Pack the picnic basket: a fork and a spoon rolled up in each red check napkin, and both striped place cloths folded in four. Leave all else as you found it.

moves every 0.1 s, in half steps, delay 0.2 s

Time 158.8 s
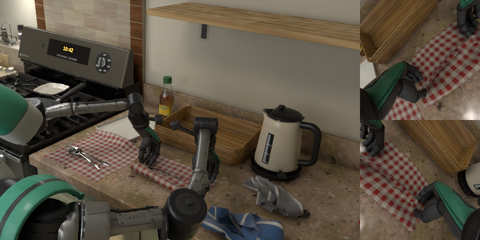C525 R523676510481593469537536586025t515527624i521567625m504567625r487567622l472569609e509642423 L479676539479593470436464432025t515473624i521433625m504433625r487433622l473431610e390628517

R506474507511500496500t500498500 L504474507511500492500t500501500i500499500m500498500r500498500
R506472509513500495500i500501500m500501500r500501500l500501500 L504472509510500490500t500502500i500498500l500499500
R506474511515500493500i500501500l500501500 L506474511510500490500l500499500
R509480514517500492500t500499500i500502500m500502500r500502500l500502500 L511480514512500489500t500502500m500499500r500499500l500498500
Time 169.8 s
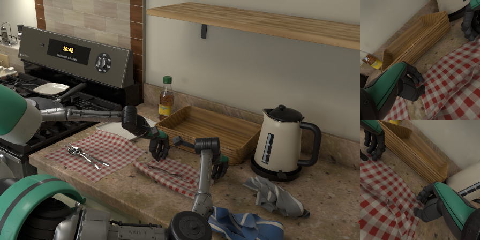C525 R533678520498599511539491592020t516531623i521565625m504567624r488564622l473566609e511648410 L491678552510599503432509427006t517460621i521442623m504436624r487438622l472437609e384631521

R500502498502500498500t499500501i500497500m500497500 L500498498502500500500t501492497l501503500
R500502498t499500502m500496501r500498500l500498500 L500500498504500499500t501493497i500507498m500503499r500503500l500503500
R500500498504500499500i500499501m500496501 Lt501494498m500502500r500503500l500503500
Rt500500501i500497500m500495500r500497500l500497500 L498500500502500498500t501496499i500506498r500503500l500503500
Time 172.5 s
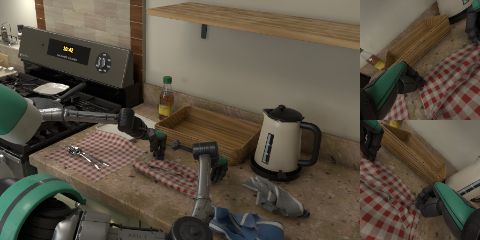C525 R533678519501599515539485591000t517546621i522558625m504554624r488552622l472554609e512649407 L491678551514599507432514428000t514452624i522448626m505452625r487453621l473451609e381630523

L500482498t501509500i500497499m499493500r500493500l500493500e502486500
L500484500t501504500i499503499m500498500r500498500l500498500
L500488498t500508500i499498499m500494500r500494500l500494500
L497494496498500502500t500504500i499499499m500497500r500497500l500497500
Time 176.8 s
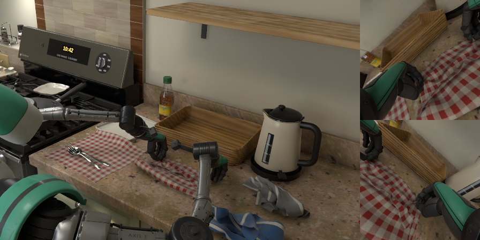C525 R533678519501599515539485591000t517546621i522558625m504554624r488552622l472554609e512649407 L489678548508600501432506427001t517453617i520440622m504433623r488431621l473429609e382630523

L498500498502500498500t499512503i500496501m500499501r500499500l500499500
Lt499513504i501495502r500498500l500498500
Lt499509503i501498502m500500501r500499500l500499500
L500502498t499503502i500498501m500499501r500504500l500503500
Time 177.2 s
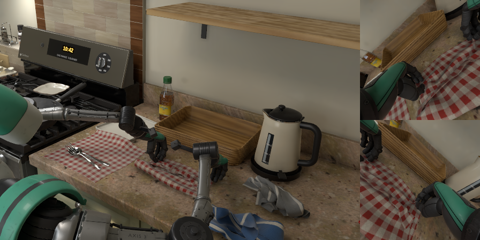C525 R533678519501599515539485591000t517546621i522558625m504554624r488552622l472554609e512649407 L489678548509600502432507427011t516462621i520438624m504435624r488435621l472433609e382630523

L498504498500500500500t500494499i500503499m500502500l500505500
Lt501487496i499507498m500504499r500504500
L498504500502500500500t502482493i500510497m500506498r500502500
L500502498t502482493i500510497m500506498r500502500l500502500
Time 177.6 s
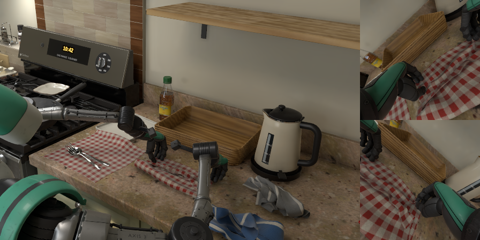C525 R533678519501599516539485591000t517546621i522558625m504554624r488552622l472554609e512649407 L489678548509600502432508427015t515465623i521435625m504435625r488437622l472435609e381630523

Lt502487494i500508497m500505498r500502500
Lt502487494i499510496m500504499r500502500l500502500
L498500500502500498500i499510496m500504499r500502500l500502500
Lt502489495r500502500
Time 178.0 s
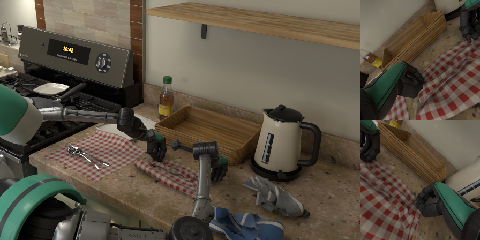C525 R533678519501599515539485591000t517546621i522558625m504554624r488552622l472554609e512649407 L489678548509600503432508427000t516449618i521442623m504442623r488440622l472438609e381630523

L498500498i499511496m500503499r500502500l500502500
Lt503490495i499512496m500503499r500502500
Lt503490495r500502500l500502500
L500500498502498500500m500503500
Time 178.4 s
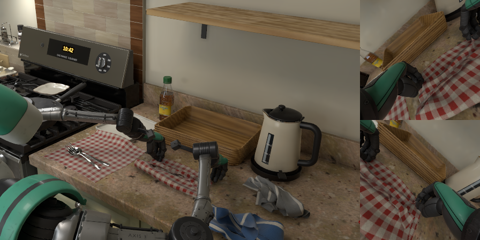C525 R533678519501599515539485591000t517546621i522558625m504554624r488552622l472554609e512649407 L488678548510599504432510427000t515447617i521442624m504444622r488442622l472440609e380630524

Lt503489495i500513495r500501500
Li500514495r500501500l501501500
Li499514495m501503499r500501500l501502500
Lt503489494r500502500
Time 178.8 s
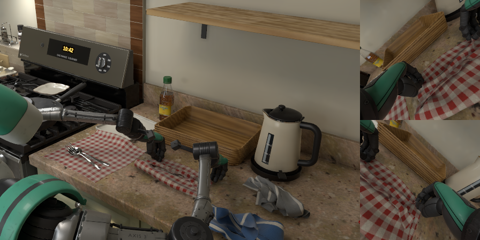C525 R533678519501599515539485591000t517546621i522558625m504554624r488552622l472554609e512649407 L488678547511599505433511427000t515446617i521442624m504446623r488444622l472442609e380630524

Lt503488494i498514495
Lm500503499
Li499515494
L498500500t503487493r500501500l500501500
L500496500i499516494m500504499e496492499
L500492500e496490499
L500486500t502494497i499513495m500502499r500499500e496492499
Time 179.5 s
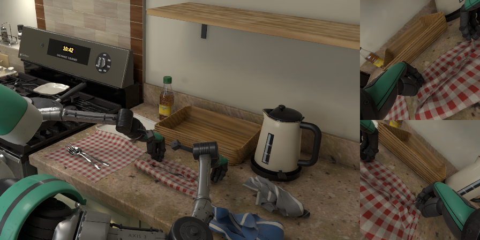C525 R533678519501599515539485591000t517546621i522558625m504554624r488552622l472554609e512649407 L488678547511599505432511427000t515446618i521442625m504447623r488447622l473444609e380630524

L500482500t501507503i500505499m500497501r500496500l500496500e500494500
L500480500t500517506i500501500m500495502r500495500l500495500e502492500
L500484500t500518505i500499500m500494502r500495500l500494500e502494500
L500484502496502501500t500516504i500497500m500494501r500495500l500495500e502490498
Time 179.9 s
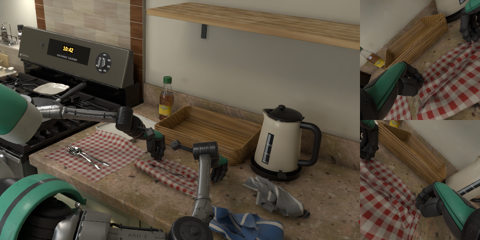C525 R533678519501599515539485591000t517546621i522558625m504554624r488552622l472554609e512649407 L488676547511599505433511427000t515447619i521442625m504447623r488446622l473444609e380628524

L502490502495502503500t500506501i500498500m500497500r500498500l500498500e511494496
L503492504493500507500t500506500i500495500m500495500r500495500l500495500
L503498504490500510500t500503500i500498500m500498500r500498500l500498500
L503496505489500508500t500507500i500494500m500494500r500494500l500494500
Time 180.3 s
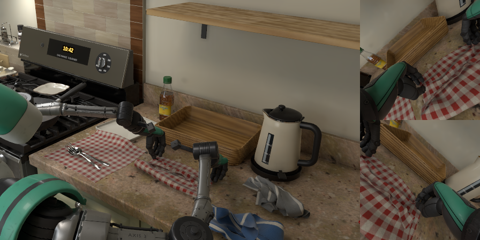C525 R533678519501599516539485591000t517546621i522558625m504554624r488552622l472554609e512649407 L488673548509600502432508427010t515465624i521441625m504440625r488440621l473438609e381626523

L503498504489500508500t500503500i500498500m500498500r500497500l500498500
L503498504491500508500t500507500i500493500m500493500r500493500l500493500
L503498504492500510500t500502500i500497500m500498500r500498500l500498500
L501498506490500510500t500507500i500493500m500493500r500493500l500493500
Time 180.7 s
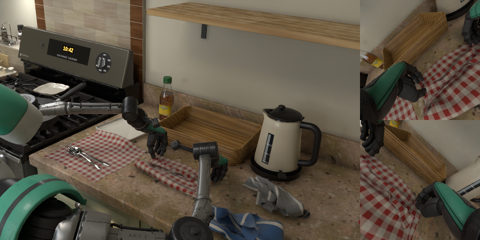C525 R533678519501599515539485591000t517546621i522558625m504554624r488552622l472554609e512649407 L489672548503600495432498427021t515471624i521436625m504435625r488435622l473433609e385627521

L503498504489500508500t500502500i500498500m500498500r500498500l500498500
L503500504491500508500t500507500i500494500m500493500r500493500l500493500
L501502504493500507500t500502500i500498500m500498500r500498500l500498500
L500506502495500505500t500504500i500496500m500496500r500496500l500496500
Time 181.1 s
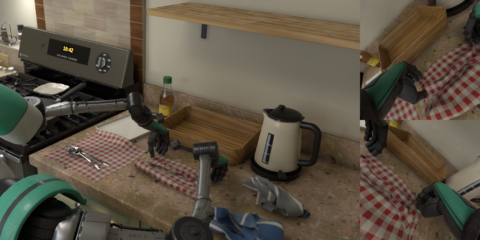C525 R533678519501599515539485591000t517546621i522558625m504554624r488552622l472554609e512649407 L489672549496599487432488428032t515477624i521430625m504429625r488429622l472427609e391627517

L500510500
L500512500
L500512500
L500512500
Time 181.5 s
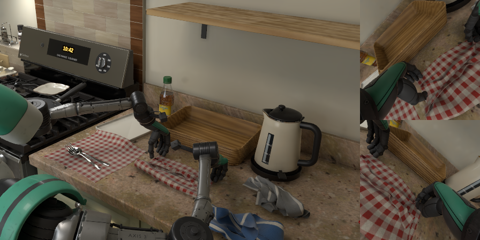C525 R533678519501599515539485591000t517546621i522558625m504554624r488552622l472554609e512649407 L489674549492598483433482428040t515480624i521426625m504425625r488425622l472423609e395628514

L500512498
L500510498504500497500
L498510498507500494500
L496510499511500492500
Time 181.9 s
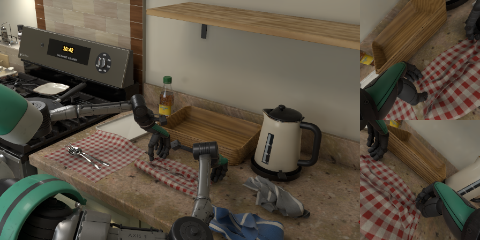C525 R533678519501599515539485591000t517546621i522558625m504554624r488552622l472554609e512649407 L489676549492598484433483428041t515481624i521425625m504425625r488424622l472422609e395629514

L495510497512500489500
L495512497512500487500m500498501
L495512497512500487500i499499500e470496521
L497512496508500490500
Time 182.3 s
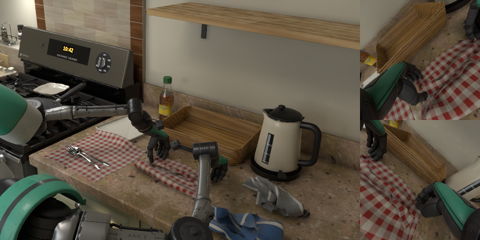C525 R533678519501599516539485591000t517546621i522558625m504554624r488552622l472554609e512649407 L489677549498600491432492427040t515481624i521426625m504426625r488424622l472422609e389630518

L498512498507500494500i500498500
Li500499500m501497501
Lm501498501
Lt501502501i500501500
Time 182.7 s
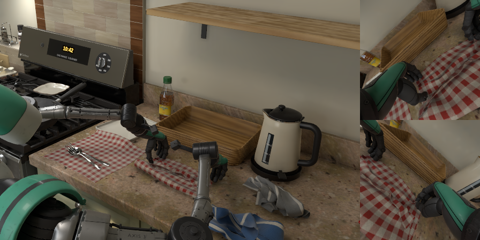C525 R533678519501599516539485591000t517546621i522558625m504554624r488552622l472554609e512649407 L489678549506600499432503427041t514481624i521425625m504425625r488424622l472422609e384629522

Lm500499501
L500512500i501500500m499500500r500501500l500501500
L500512500t501501500i500501500l500500499
L500510500t500499500i500502500m500502500r500502500l500502500
Lt501495500r500505500l500505500
L498510500t501488498i500506499m500504499
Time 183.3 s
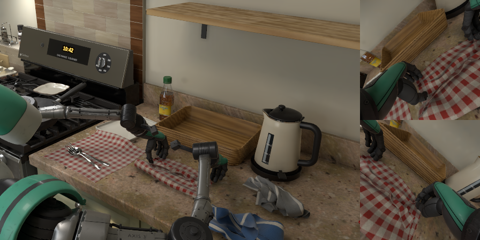C525 R533678519501599516539485591000t517546621i522558625m504554624r488552622l472554609e512649407 L489678549506600499432503427041t515481624i521425625m504424625r488425622l472423609e384629522

L498510500t502478495i500511498m500506498r500504500l500504500
L498510500502500498500t503473492i500514497m500508498r500503500l500503500
Lt502481494m500507499r500504500l500504500
L498504498t501492498i500506499m500505500r500505500l500505500
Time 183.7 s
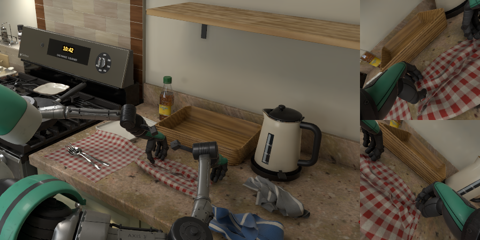C525 R533678519501599516539485591000t517546621i522558625m504554624r488552622l472554609e512649407 L489678548506600499432503427024t516469622i521432624m504429624r488430622l472428609e383629522

L497504496t499502502i500502500m500503501r500506500l500505500
Lt499505503i500501501l500505500
L498504498t499507503i500500501m500501502r500504500
L498504498t499506503i500499501r500503500l500503500
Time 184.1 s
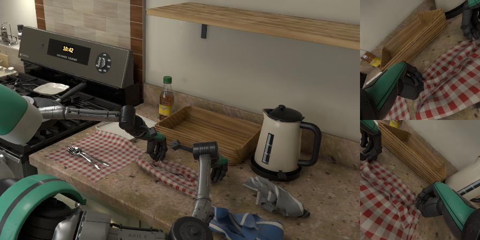C525 R533678519501599515539485591000t517546621i522558625m504554624r488552622l472554609e512649407 L488678548507600500431505427001t517454618i521440623m504436623r488435622l472433609e382629522

Lt499504502r500503500l500503500
L498506498500500500500t500501501m500501501
L497506496t500498500i500501500r500502500
Lt500497499i500503500m500502501l501501500
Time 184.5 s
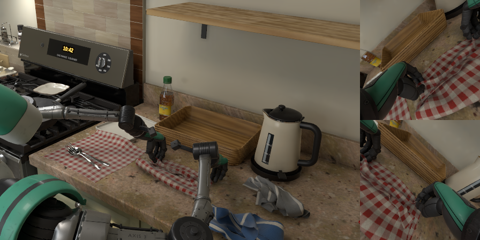C525 R533678519501599516539485591000t517546621i522558625m504554624r488552622l472554609e512649407 L488678548507600500432505427006t516461622i521440624m504438624r488440622l472438609e382629523

L498506498t501491497i500506499m500503500l501501500
L498506498t501489496i499507498m500504500r500502500l500502500
L498506498500498500500t501488495i499507497m500504499l500502500
L496506499t502485493i499509496m500504499r500502500l500502500
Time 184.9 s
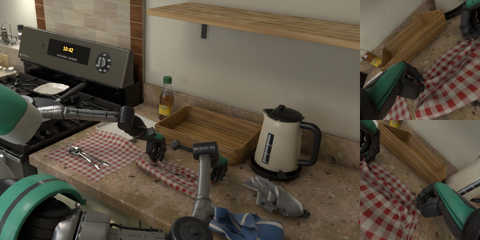C525 R533678519501599515539485591000t517546621i522558625m504554624r488552622l472554609e512649407 L488678548508600500431506427000t516457621i521443624m504441623r488442622l473440609e381629523

L496506499500500500500t502484492i500511496m500504499l500502500
Lt502483492i500512496r500501500
L498504498t503482491m500504499r500501500
Li499513495r500502500l500501500
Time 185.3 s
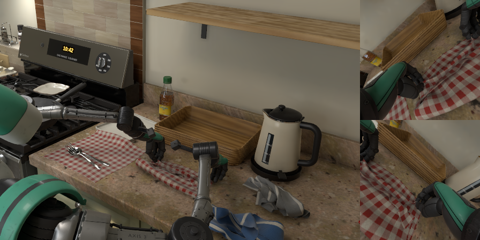C525 R533678519501599516539485591000t517546621i522558625m504554624r488552622l472554609e512649407 L488678547508600501432506427000t516455620i521442624m504444623r488444622l472442609e381629523

L498506498t503482491i499514495m500505499
Ll500501500
Lt503481491i499515495r500501500l500501500
Lr500501500l500502500
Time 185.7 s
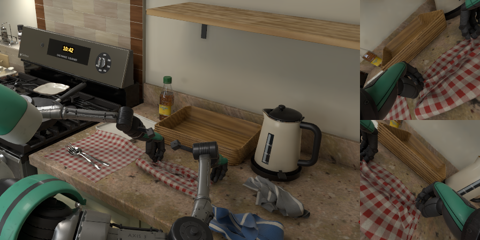C525 R533678519501599516539485591000t517546621i522558625m504554624r488552622l472554609e512649407 L487678547508600501432506427000t516454621i521442624m504445623r488446622l472443609e380629523

Lt502480490i498515494m501505498r500502500
Li498516494
hold
Lt503480490m500505498
Ll500501500
hold
Lt503479489m500506497r500501500
hold
R500500500 L498506500
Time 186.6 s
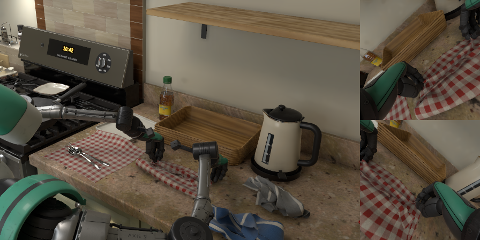C525 R533678519501599516539485591000t517546621i522558625m504554624r488552622l472554609e512649407 L487678547509600501432507427000t516454621i521443625m504446624r488448622l472446609e380629523

R498496500 L498502500i499517493
R498492498 L498496498502500500500m501505498
R497488495 L497490496
R496484493502500500500 L495482497502500500500m501505498
R494482493 L495476497502500498500
R494482493 L495476497502500498500
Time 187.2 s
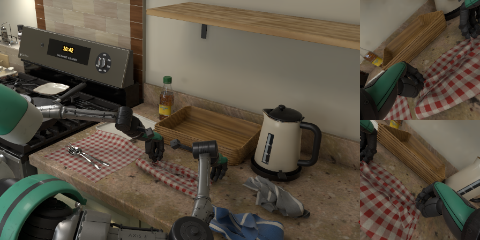C525 R532677519501599515539486591000t517546621i522558625m504554624r488552622l472554609e512649406 L487677547509600502432507427000t516454621i523443625m504447624r488449622l472446609e379628524

R494482493 L495478497502500498500l501501500
R494482491 L495478495504500497500
R491484487502500500500 L492478491504500497500
R489486484 L491482487504500497500
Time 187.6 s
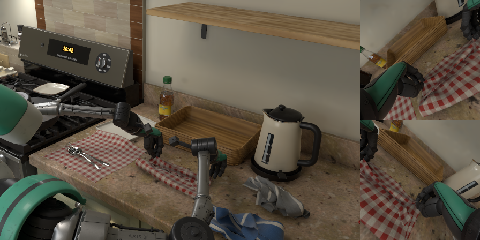C525 R531673517501599516539485591000t517546621i522558625m504554624r488552622l472554609e512647405 L486673546510599503432509427000t516454621i523443625m504447624r488449622l472447609e378626524

R486488480502500498500 L489484486505500495500e485486505
R485488479504500497500 L488486482507500494500
R485490477504500499500 L488486480507500494500
R485490475504500499500 L488488480505500495500
